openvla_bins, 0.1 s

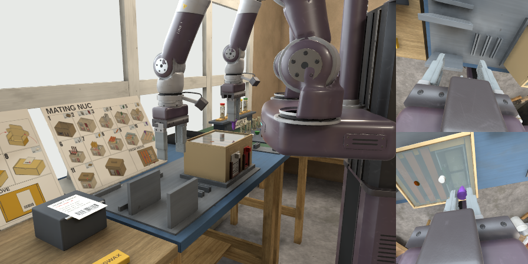R 130 -53 1104, 2 97 23, 54 -21 82, 21. L -70 51 813, 1 98 22, 54 -19 82, 70. Base. Camera 379, -1 -98 -21

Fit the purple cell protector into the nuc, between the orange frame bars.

115 131 115 128 128 128 0 128 128 128 128 128 128 190 128 128 128
